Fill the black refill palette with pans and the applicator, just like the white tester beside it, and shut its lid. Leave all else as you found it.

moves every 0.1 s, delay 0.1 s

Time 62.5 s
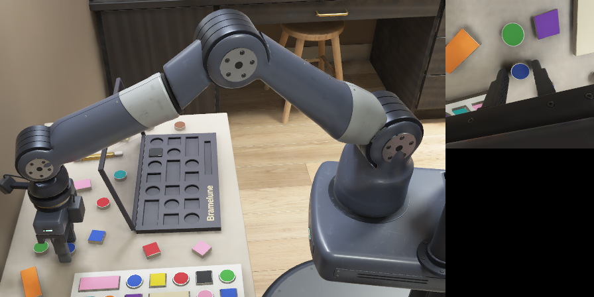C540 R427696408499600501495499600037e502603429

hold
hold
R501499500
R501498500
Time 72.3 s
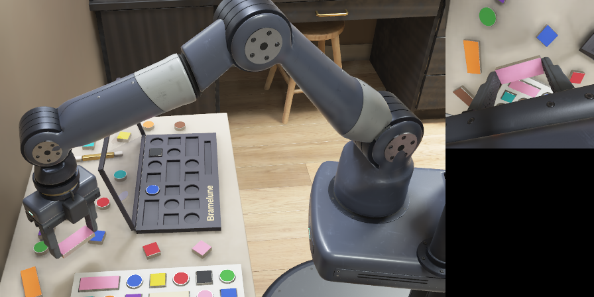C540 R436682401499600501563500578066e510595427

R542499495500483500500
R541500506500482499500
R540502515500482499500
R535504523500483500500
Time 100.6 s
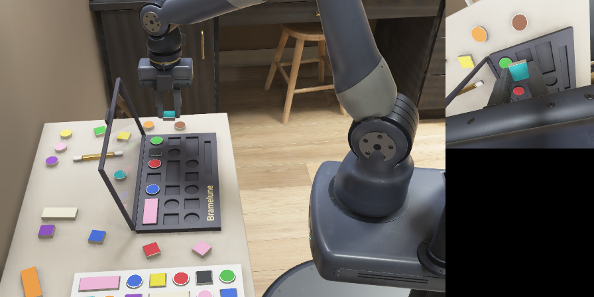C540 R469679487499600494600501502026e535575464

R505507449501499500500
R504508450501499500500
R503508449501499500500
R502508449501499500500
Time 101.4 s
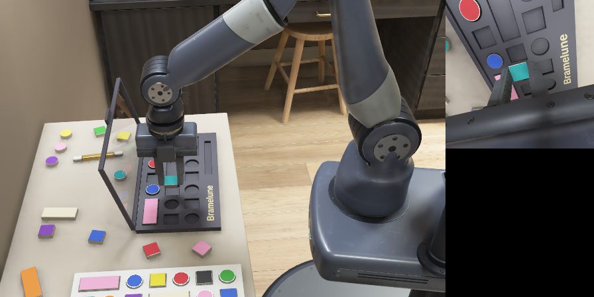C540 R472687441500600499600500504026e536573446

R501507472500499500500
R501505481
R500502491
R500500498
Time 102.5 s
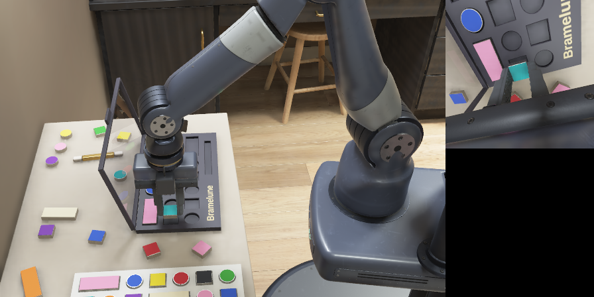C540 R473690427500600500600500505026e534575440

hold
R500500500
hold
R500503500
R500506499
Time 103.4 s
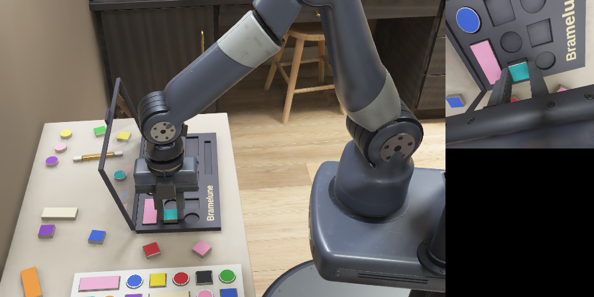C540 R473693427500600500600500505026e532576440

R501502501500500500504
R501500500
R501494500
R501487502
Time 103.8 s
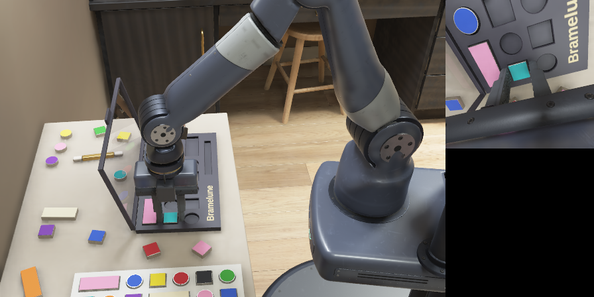C540 R473695427500600500600500505030e531576439

R499484508500502500500
R498483516500505500507
R496481528500510500500
R494480539500514500500
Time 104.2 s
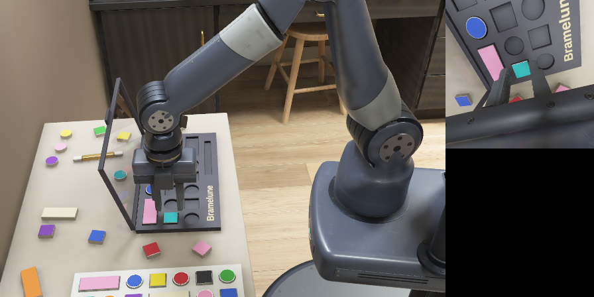C540 R472688430500600500600500502034e535574441

R493481545499515500500
R493482546499515501500
R493483546500515500500
R493483546500516500500
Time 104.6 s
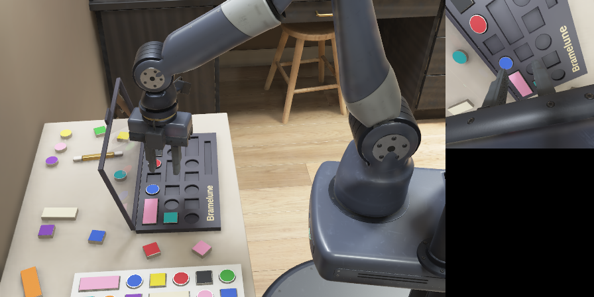C540 R469680449499600499598500480037e538572449

R493485546500516500500
R493486547501516500500
R492490547501516500500
R492493546500517500500
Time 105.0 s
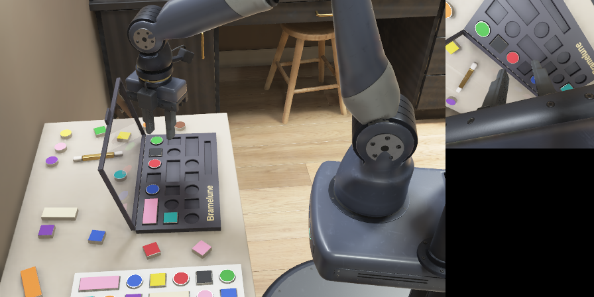C540 R465673469499600499590500456037e538573456

R491499545500517500500
R489505542501517500500
R487514538501517500500
R485520534501516500500
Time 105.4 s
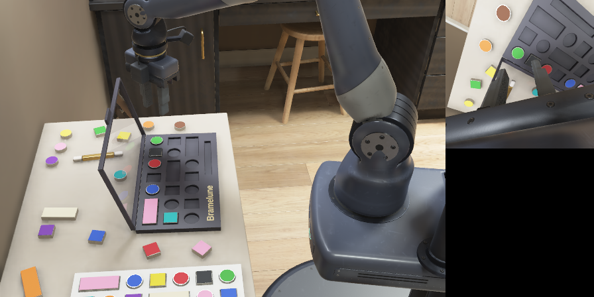C540 R461673489499600499576500435037e532576463

R486525528501514500500
R489526521501513500500
R493522513501510500500
R496516508500506500500
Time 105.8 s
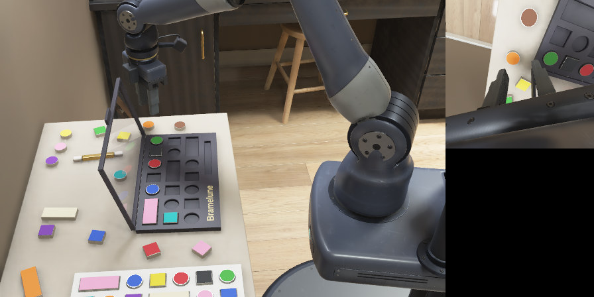C540 R455683501500600500559500419037e523584471

R499507504500503500500
R500502501
hold
hold
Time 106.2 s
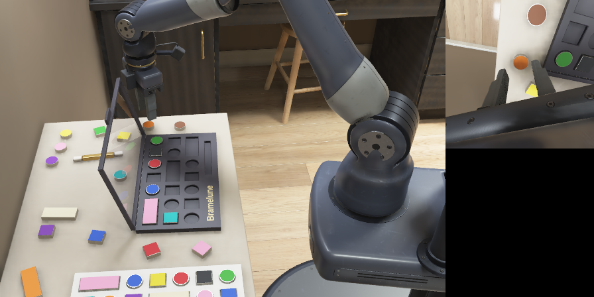C540 R453688503500600500554500416037e520587473

hold
hold
R501499499
hold
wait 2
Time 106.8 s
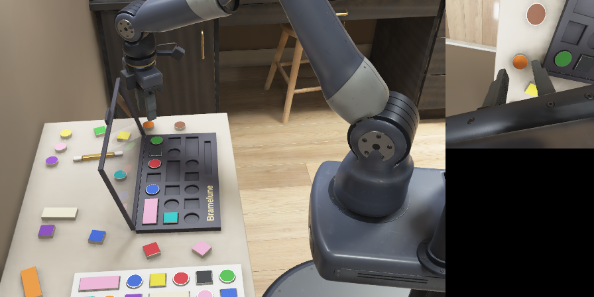C540 R453688503500600500554500416037e520587473

R501507499
R501515499
R501517500
R500514500
R501510500
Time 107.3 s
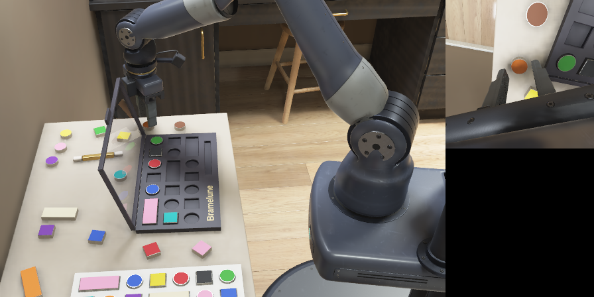C540 R453693503500600500554500416037e518588474

R501506500
hold
hold
R501499500500500501485
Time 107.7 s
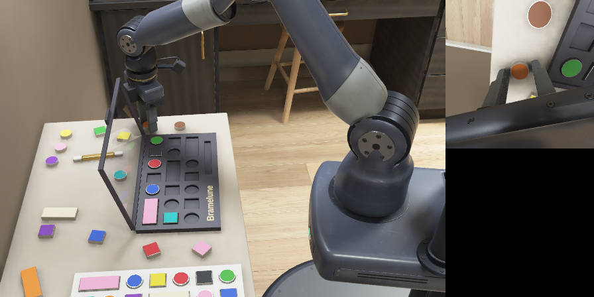C540 R453696503500600500554500416037e517590474

hold
R501499500500500500500
hold
R500499500
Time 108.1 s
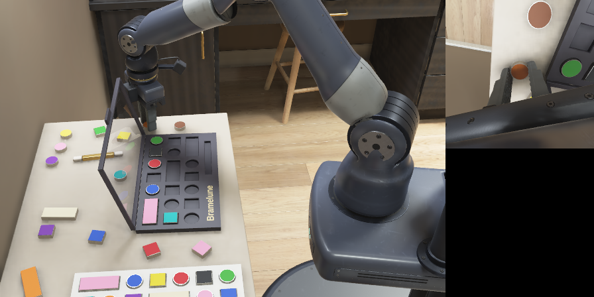C540 R453696503499600500554500416026e517589474

R500493500500500500495
R501487500
R501482501499498502500
R502481504498496504500
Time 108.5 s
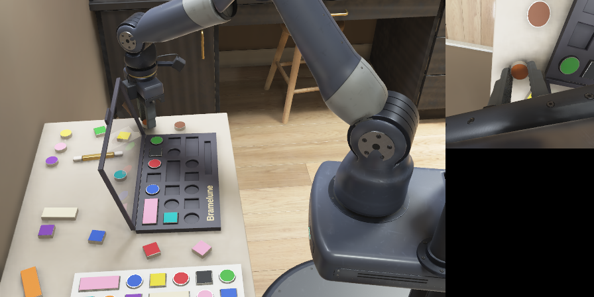C540 R453693503500600500554500416026e518589474

R507482504496494505500
R512484501495491506500
R517488495496488506500
R519493488497486504500
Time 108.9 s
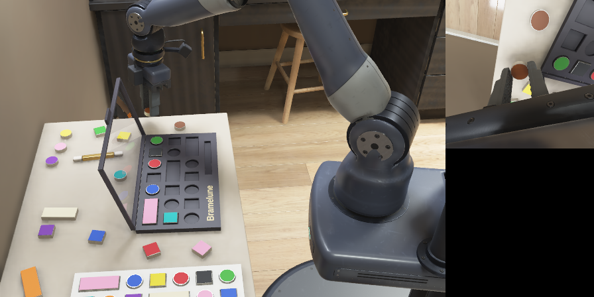C540 R456686504493600494562500422026e525584474

R520498478497484502500
R519502468498483501500
R514504459500482500500
R511505453502482498500
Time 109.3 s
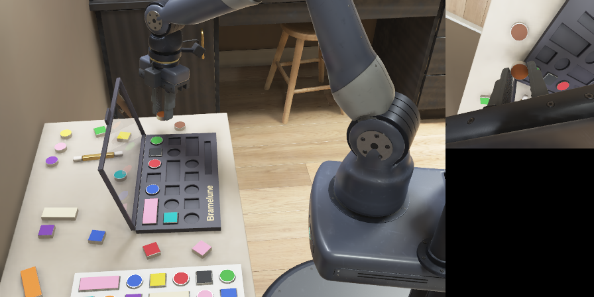C540 R464685495490599488579501438026e531578470

R508505450503482498500
R507503448503482498500
R506502448503483499500
R507500447504483499500
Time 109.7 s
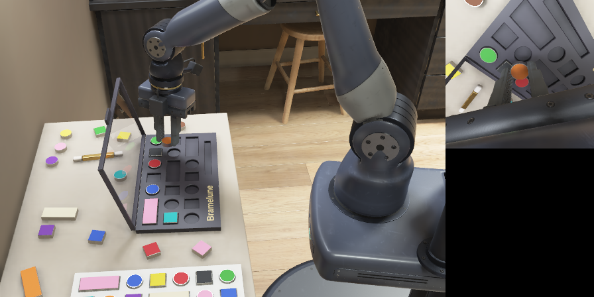C540 R468687473496600491593500462026e533575460

R507500448504483499500
R507501450503483499500
R506504456503485499500
R504505463503487500500
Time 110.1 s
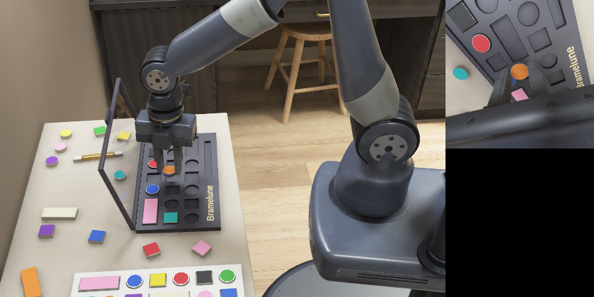C540 R471687450499600497599501488026e535574450

R503505473502490500500
R502505481501493500500
R501503491500496500500
hold
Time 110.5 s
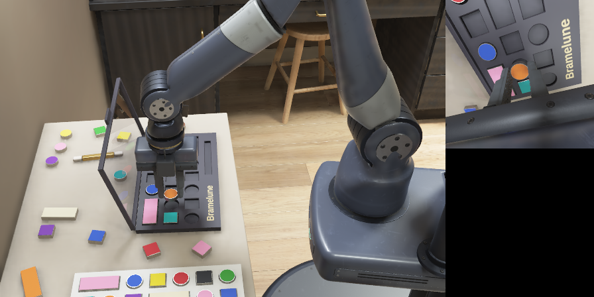C540 R472690437499600501600500504026e534574444

hold
hold
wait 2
R500500501
hold
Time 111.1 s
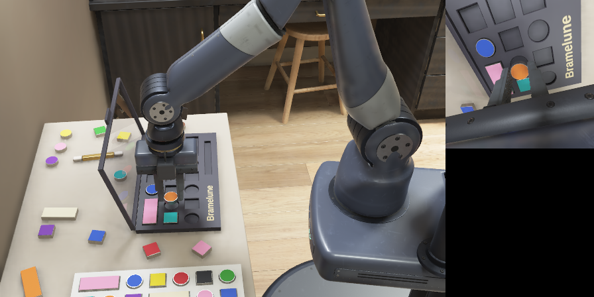C540 R472690436500600500600500505026e534574444

hold
hold
R501502502
R501506502
R501507501500501500500
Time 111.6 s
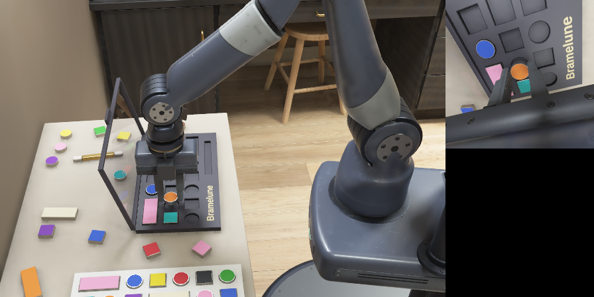C540 R472691437499600500600500505026e534574444

R501507501
R500506501
R500505500500500500510
R501502500500500500504
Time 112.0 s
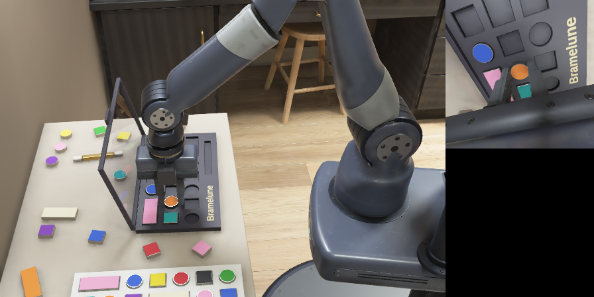C540 R472694437500600500600500504026e532575444

R501501501
hold
R500499501
R500493501
R501487499500499500500
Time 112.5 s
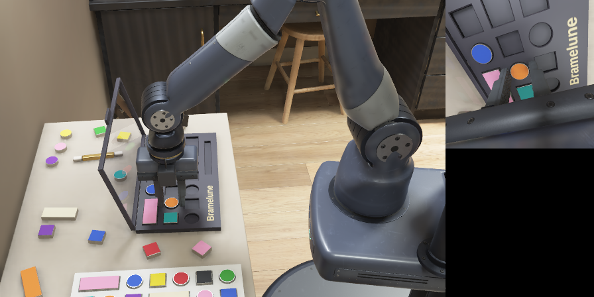C540 R472695437500600500600500504030e531576444

R502485492500497500500
R502486483500494500507
R500488471501489500500
R497489462501485500500
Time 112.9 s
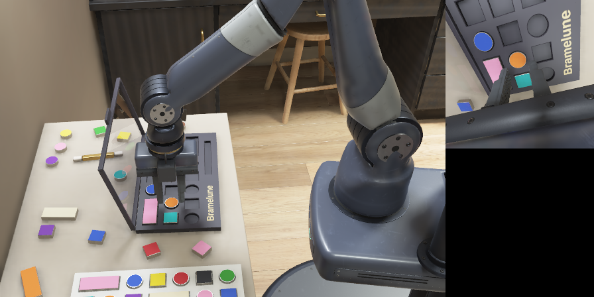C540 R473689433500600500600500509031e535574443

R492492460500483500500
R487495462500482500500
R481497464500483500500
R477499468500483500500
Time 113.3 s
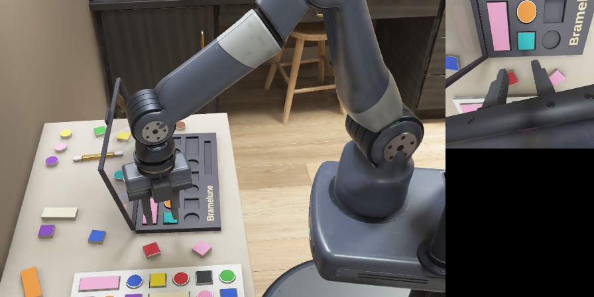C540 R469685416499600502594500534037e534575436

R472500473499483500500
R469500477499483500500
R467501483499483500500
R466502487499483500500
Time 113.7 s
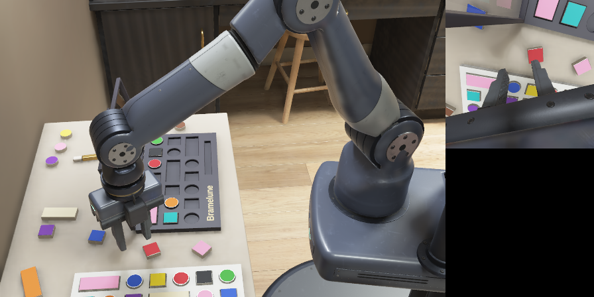C540 R457685403499600501582500557037e524582429

R465501492499483500500
R465501497499483500500
R466501502499483500500
R468501507499483499500
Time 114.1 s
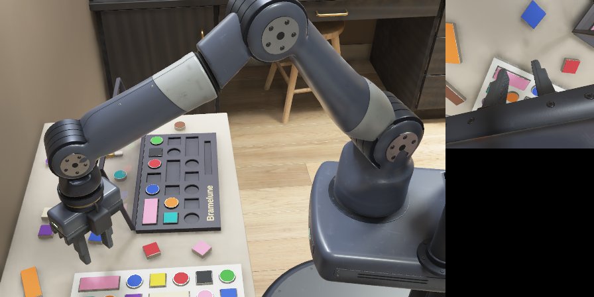C540 R441686399500600500564500577037e513592426

R471501511500483499500
R472501515500483500500
R475500518499483501500
R479500522500483501500
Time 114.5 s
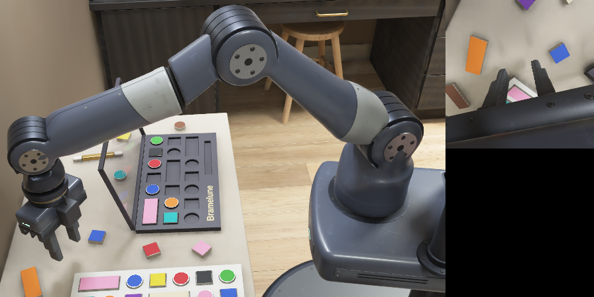C540 R428687403501600500542499591037e504602427

R483500524500483501500
R486500525500484501500
R489500524500485501500
R492500520500487501500
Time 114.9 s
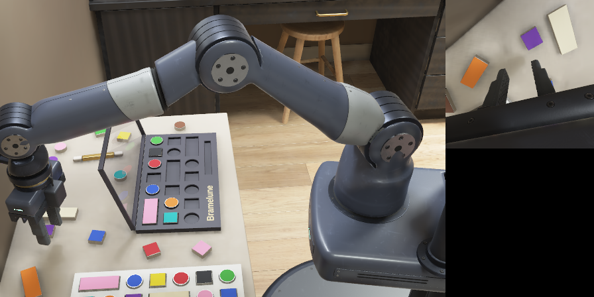C540 R419687413500600500517500598037e499607431

R495500515500490501500
R497499510500494500500
R499499505500497500500
R500499502
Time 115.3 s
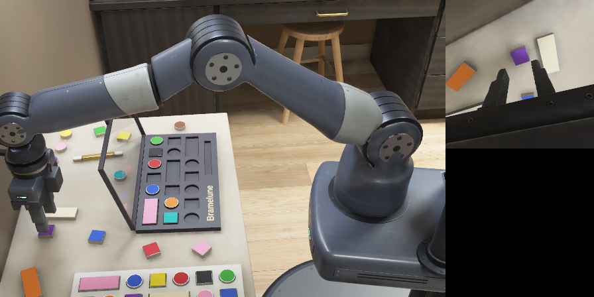C540 R416688419500600500502500600037e497608434

hold
R501499501
R501500501500500500496
R501507501500498500500
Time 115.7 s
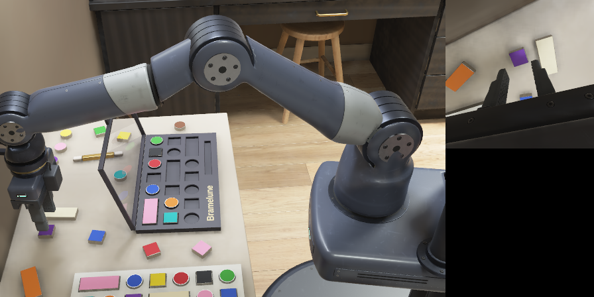C540 R416688420500600500501500600037e497609435

R501514501500496500500
R501517501500497500500
R501515501500498500500
R501510501
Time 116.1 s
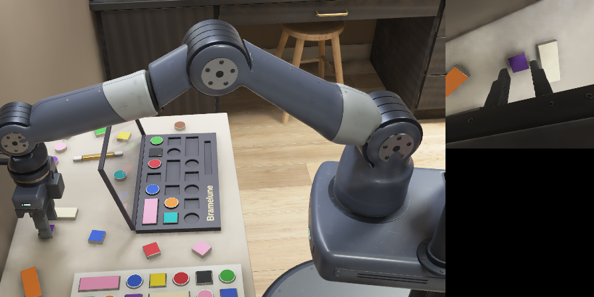C540 R416694420500600500497500600033e496610434

R500505501
hold
hold
R501499501500500501490
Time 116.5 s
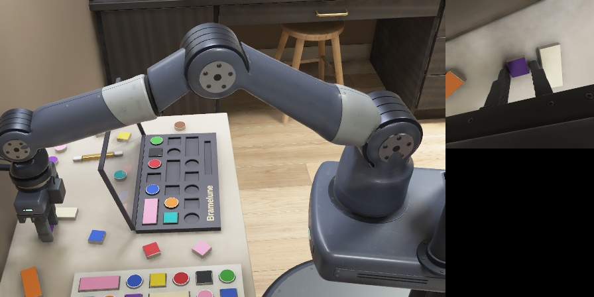C540 R416696420500600500496500600033e495612434

hold
R502499500500500500500
R501499500
R501498501
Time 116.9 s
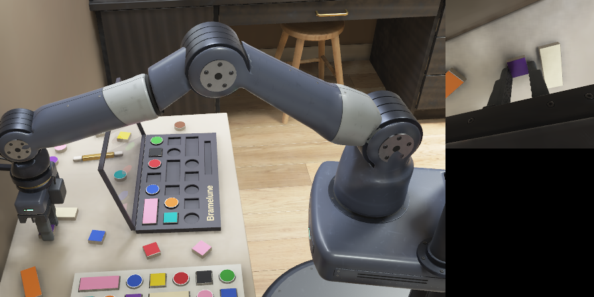C540 R416696420499600500496500600026e495611434

R501493501500500500495
R501487500
R503484495
R507485488
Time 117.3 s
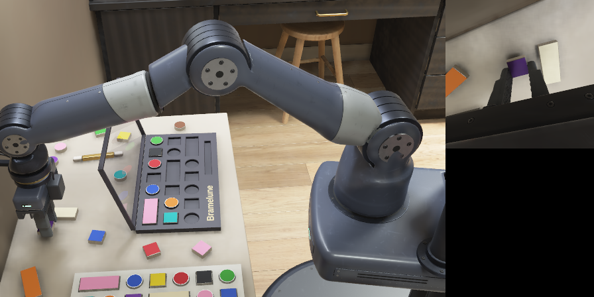C540 R416693420499600500496500600026e496610434

R516486476
R526485465
R534486465
R539489470
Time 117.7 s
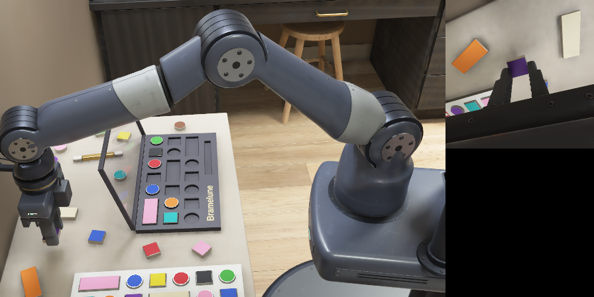C540 R424687408499600501496499600026e501604430

R544491477
R547493484
R549494493
R551495501
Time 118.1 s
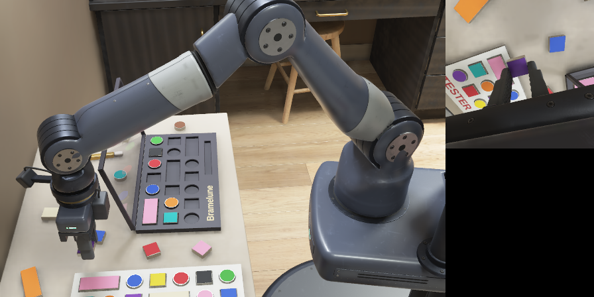C540 R444684398499600500496499600026e514591426

R549497512
R546499521500499499500
R540501531
R533502539
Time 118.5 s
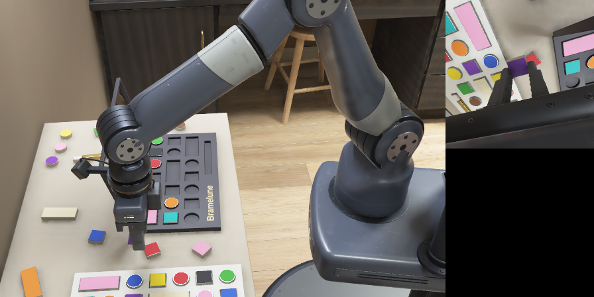C540 R464683405499600500495500600026e529579430

R523504545500500500500
R515505549
R509507550
R505508549
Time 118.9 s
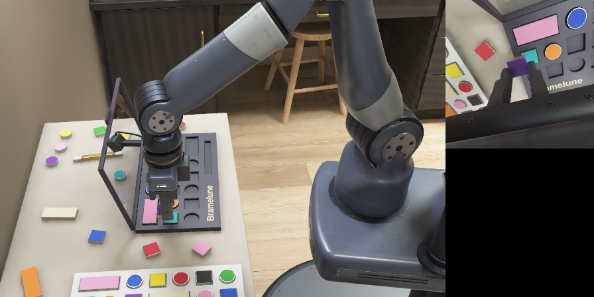C540 R473685425499600500495500600026e537573439

R502509545
R501509538
R501507528
R501505519
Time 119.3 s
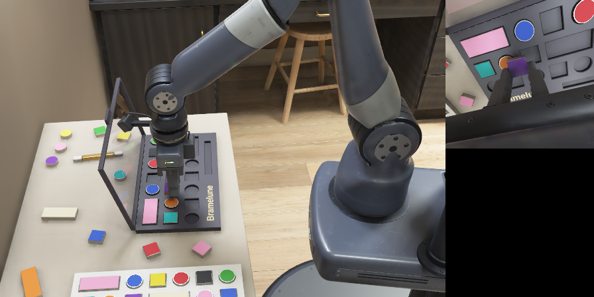C540 R474689443499600500495500600026e536573446

R501502510
hold
hold
R500500500
hold
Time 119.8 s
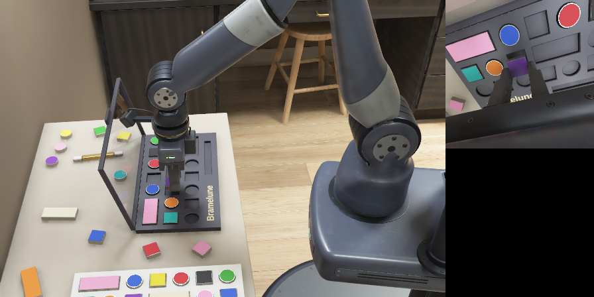C540 R474690447499600500495499600026e536573448

R500503500
R500506500
R500507500
R500507501
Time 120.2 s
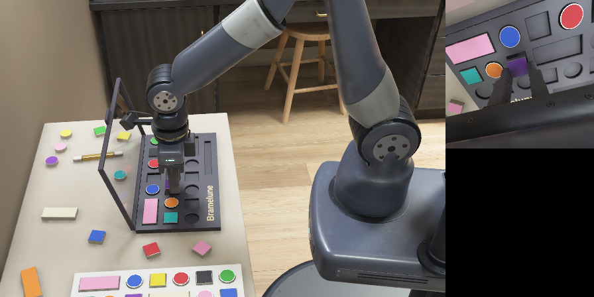C540 R473692447499600500495499600026e534574448

R501506501
R501504501500500500510
R501502500500500500504
R500499500
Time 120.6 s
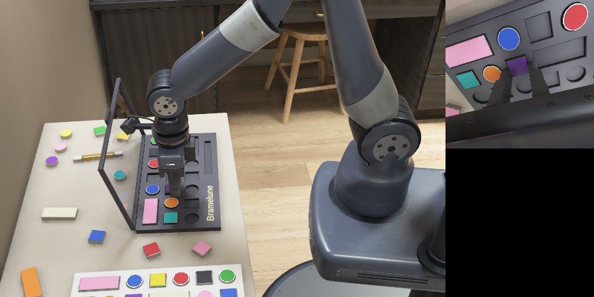C540 R473695447499600501495499600032e532575448

R500494500
R501488499
R501485490
R501485478500501499507
